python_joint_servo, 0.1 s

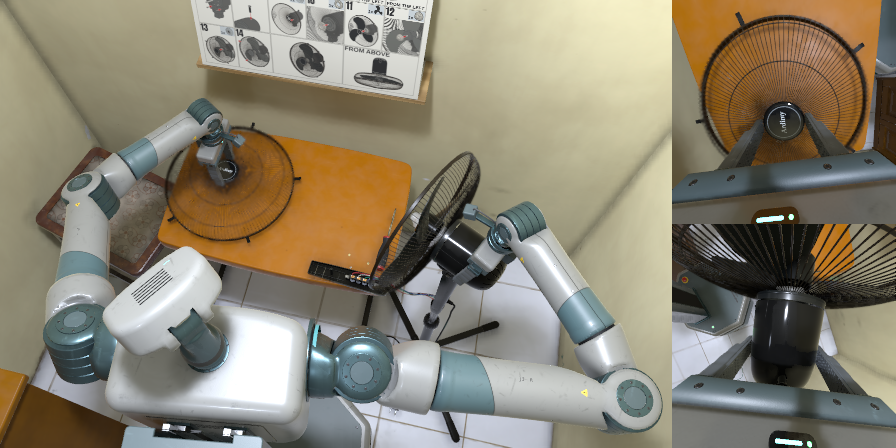R joints 118 99 -114 131 -87 85 -21, 381 -476 984, 12 15 -98, 81 -59 1, 108. L joints 63 25 -74 69 -115 84 122, 711 186 762, 2 0 -100, -98 17 -2, 77. Torso joints 722. Base. Camera -163 -246 2259, 43 6 -90, 8 -100 -3
right.servo_j([2.065, 1.723, -1.997, 2.280, -1.526, 1.477, -0.373])
right.gripper.move(0.108)
left.servo_j([1.106, 0.429, -1.292, 1.203, -2.003, 1.469, 2.132])
left.gripper.move(0.077)
torso.move(0.722)
base.move(0.000, 0.000, 0.000)

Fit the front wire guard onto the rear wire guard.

right.servo_j([2.065, 1.723, -1.997, 2.281, -1.523, 1.477, -0.379])
right.gripper.move(0.098)
left.servo_j([1.116, 0.518, -1.287, 1.423, -2.005, 1.479, 2.105])
left.gripper.move(0.067)
